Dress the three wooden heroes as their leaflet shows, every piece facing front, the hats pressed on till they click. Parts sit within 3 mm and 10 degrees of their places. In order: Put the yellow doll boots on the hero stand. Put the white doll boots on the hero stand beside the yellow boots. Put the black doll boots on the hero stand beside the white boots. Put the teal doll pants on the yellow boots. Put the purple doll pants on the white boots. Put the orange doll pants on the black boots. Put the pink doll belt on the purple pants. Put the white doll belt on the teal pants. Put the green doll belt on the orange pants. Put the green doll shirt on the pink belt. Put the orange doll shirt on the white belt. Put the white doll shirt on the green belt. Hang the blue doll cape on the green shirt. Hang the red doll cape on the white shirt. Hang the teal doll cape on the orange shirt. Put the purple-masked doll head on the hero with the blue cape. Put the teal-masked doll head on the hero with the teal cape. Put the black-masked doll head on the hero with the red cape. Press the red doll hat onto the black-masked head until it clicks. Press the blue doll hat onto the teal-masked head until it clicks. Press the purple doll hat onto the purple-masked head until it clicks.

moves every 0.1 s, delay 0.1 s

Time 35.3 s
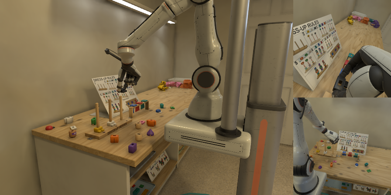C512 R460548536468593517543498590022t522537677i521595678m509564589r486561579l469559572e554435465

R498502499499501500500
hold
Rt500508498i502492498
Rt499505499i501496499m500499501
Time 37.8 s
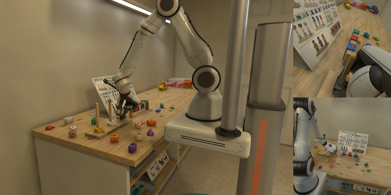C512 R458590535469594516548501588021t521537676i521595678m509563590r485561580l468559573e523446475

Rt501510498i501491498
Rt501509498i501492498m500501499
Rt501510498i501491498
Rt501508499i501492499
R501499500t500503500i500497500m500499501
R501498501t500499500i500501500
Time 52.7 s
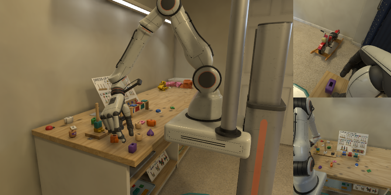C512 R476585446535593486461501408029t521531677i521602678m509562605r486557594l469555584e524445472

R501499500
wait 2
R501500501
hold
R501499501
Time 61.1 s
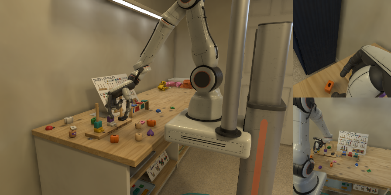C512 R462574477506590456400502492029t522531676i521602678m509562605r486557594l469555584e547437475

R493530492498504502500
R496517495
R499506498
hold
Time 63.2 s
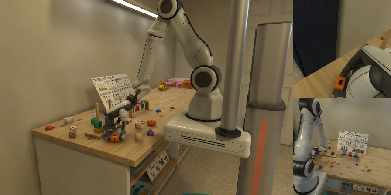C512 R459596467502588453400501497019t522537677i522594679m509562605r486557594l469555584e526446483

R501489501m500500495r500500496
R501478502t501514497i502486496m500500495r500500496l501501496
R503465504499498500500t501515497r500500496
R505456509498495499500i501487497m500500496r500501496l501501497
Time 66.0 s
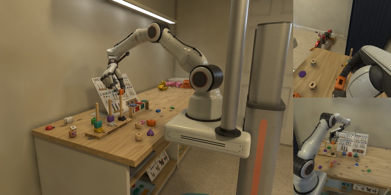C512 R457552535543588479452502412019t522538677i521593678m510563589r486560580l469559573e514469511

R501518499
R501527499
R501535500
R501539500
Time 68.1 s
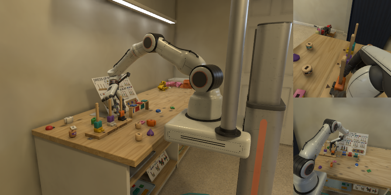C512 R457585535542588479452502412022t521536677i521595678m510563589r486560580l469559573e509481516

R500485500t500494500i500507500m500499507r500499502l500500503
R500479500t500496500i500505500m500498510r500498509l500499505
R500469500500500502500t500498500m500498510r500500507l500498504
R500459499499501504500m499500509r500499505l501497507
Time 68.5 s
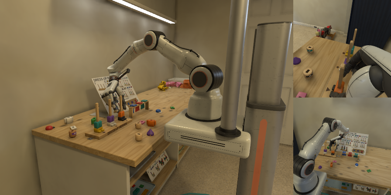C512 R457577535542589480452502412029t521531677i521601678m510561597r486558586l469558577e510479515

R505456499498501506500m499501506r500500503l501499504
R514461498496501507500m500500503r500500503l500501504
R520472497496500507500m500501502r500500503l501500502
R523482497497500506500r500500503l501499503
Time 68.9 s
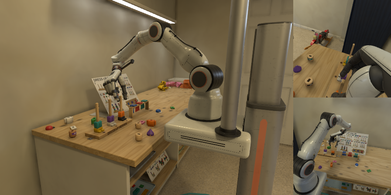C512 R460560535532592477452495413029t521531677i521602678m509561604r486558590l469557582e517468512

R518492497497501503500
R509498499r500499502
hold
hold
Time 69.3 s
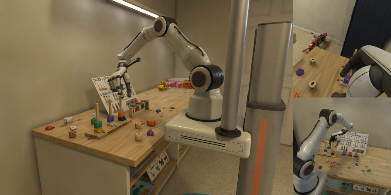C512 R465557534528592474451490413030t521531677i521602678m509562605r486557593l470556584e523462510

hold
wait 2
Rt500494501i499508501
Rt500480502i499523502
Rt500464501i500532501
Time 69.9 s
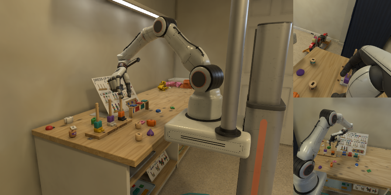C512 R465557534528592474451490413036t521527678i521607679m509562605r486557593l470556585e523462511

Rt500462497i501530498
Rt500474496i501523496
hold
hold
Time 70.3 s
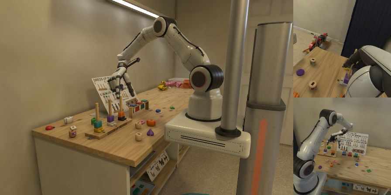C512 R465557534528592474451490413096t521486676i521645677m509562605r486557593l470556585e523462511

hold
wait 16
R505499500t500504502i500490502
R510499501t500510502i500484502
R513499503500500501500t500511501i500484501
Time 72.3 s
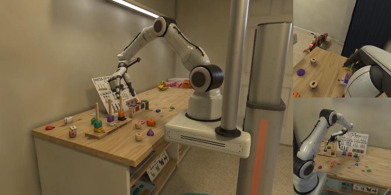C512 R466557534529592474451490413094t521486676i521641678m509562605r486557593l470556585e523462511

R513501505500500502500t500512500i500489500
R515502507t500510500i500489500
R515504508500501502500t500511500i500489500
R516505509500501502500t500512500i500489500
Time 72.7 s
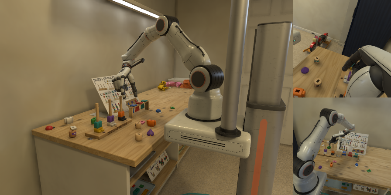C512 R472558537526593474451489413070t521502677i522623678m509562605r486557593l470556585e526461511

R518507509500500502500t500511500i500489495
R518510507t500510500i500488488
R518512506501500501500t501509499i500494491
R516514503503499501500t500509494i500496491
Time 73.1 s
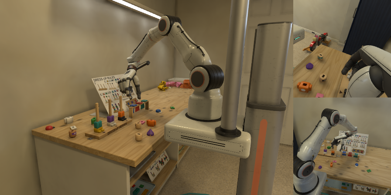C512 R479562540524593473451488414048t521516677i522607669m509562605r486557593l470556585e529460513

R515516500503499501500t500510487i500498494
R512518497503499501500t501507492i500499500
R511519495504499501500t500502504i501496498m500500498r500500498l500500498
R510517494504498501500t500499501i500499498m500500501r500500501l500499500
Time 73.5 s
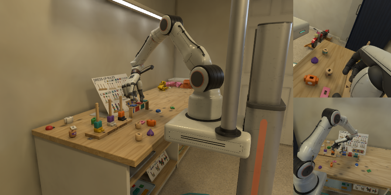C512 R485570541523595477452490413035t522527667i522605665m509562605r486557593l470556584e531460514

R510517494504498501500t499502494i500501500m500500501r500500501
R508517494504499501500t499505493i500499501m500500499r500501500l501500500
R507516493503499501500t500508496i501494500m500499495r500500496l501501496
R506515493503499500500t500508499i501492498l501501496
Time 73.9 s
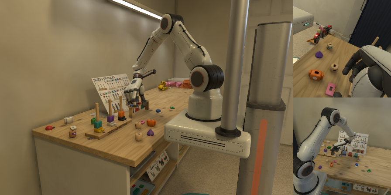C512 R489579539522596482454494411031t522530664i522603664m509562604r486557593l470555584e532458513

R505514493503499500500m500500495r500500496l501501496
R504513493503499501500t500494499i499506500m500501504r500500503l500499504
R503512493503499500500t500496499i499504500m500501504r500500503l500499503
R502511494503499500500t500494497i499506500m500500505r499500504l500499504
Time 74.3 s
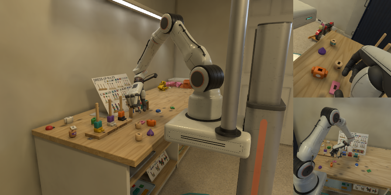C512 R491585536522597486455498411027t522533663i522600662m509562602r486557591l470555582e532458512

R502510495i500503499m500500502l500500501
R501509496501499500500r500500501
R501508497501499500500
R501507498
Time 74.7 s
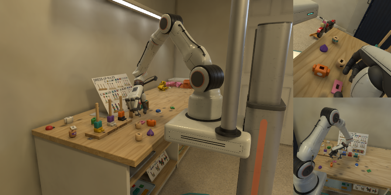C512 R491590535523597489457500410033t522529660i522604662m509562605r486557594l470555584e530458512

R501505498
R500503499
hold
hold
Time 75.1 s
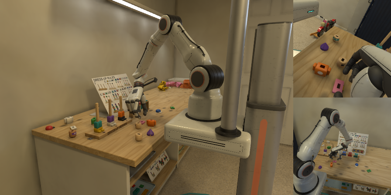C512 R491592534523597489457500410033t522529660i522604661m509562605r486557594l470555584e530459512

hold
R500510497
R499520495t501502495i501497495
R499522496t500502499i500498499m500500499
R500517499t500505499i500496499m500500497r500501497l500501497
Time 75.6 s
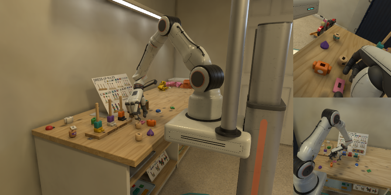C512 R491597533523597489457500410032t522530659i523603660m509562605r486557594l470555584e528461514

R501511499501500501500t500501499i500500499m500500501r500501500l501500500
R501506499t500501500i500498498m500500499r500500499l501500500
R500502499t501499497i500500497m500500502r500500502l500500502
R500502500t501503498i501496499l500500501
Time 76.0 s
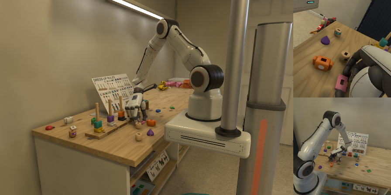C512 R490603533522597490457501410027t523533657i523601658m509562605r486557593l470555584e527464516

hold
Ri501495500
Rt499498500i500499499
Rt500501500i500497498m500500498r500500498l500500498
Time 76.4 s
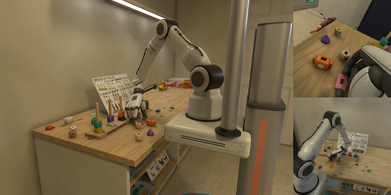C512 R490603533522597490457501410024t524534655i524598657m509562606r486557594l470555585e526464516

Rt500504500i500496498m500499495r500500496l501500496
Ri501495498r500500496l501501496
R501498499t501507498i501494499m500500495r500500496l501501496
R501490499i501494499m500500495r500500496l501501496
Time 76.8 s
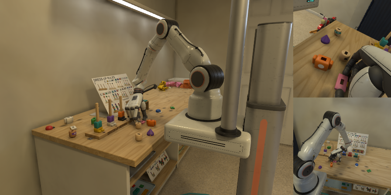C512 R490603533522597490457501410023t523534655i524596656m509561601r486557590l470556581e527464516

R501480499500502500500r499500496
R500467497500508502500m500500496r499501496l500501497
R499458496500515503500t500503499i500497500m500500496r500501496l500501497
R496457494500521504500m500501497r500501497
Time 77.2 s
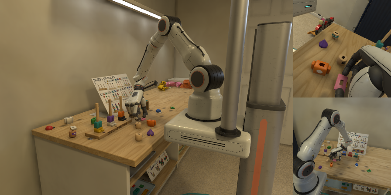C512 R490595533521597489452500412022t524535655i524595656m509561596r486557585l470557577e530459512

R493460493500526505500m500502498r500502498l500501499
R490464493500529505500t501504498i501496498m500502498r499502498l500501499
R488469492500530505500t501505498i501495498m500501498l500501499
R486473492501530504500t501506498m500501498r499502498l500501498
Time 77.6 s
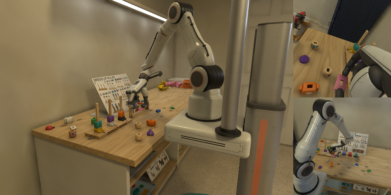C512 R486577530509598485424497435023t524535655i524595657m509563592r486559582l469558574e542446500

R484476493502530503500t500507498m500501498
R482479493502529503500i501495498r500501498
R481482492502528503500
R480484492503529502500m500500499
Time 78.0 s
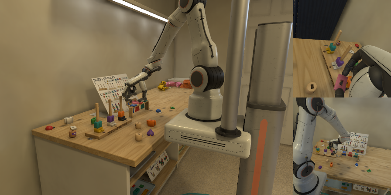C512 R479567527498599486403494475023t524535655i524595656m509564590r485561580l469559573e552438483

R480486493503530502500
R479488494503530503500
R479490494503529503500
R480491494504529503500
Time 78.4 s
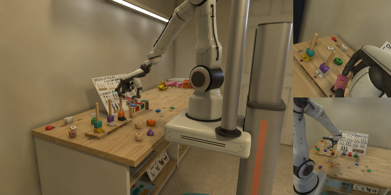C512 R469561525490599491402491519023t524535655i524595656m509564589r486561580l469559572e560434468

R482491494503529503500
R485491494502529503500
R485490494502529504500
R486490493501529504500
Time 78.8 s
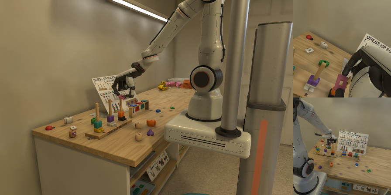C512 R461558523484599500420487559023t524535655i524595656m509564589r486561580l469559572e567434461

R487491493500529504500
R488494493499529503500
R487495492498529503500
R488497492498528503500
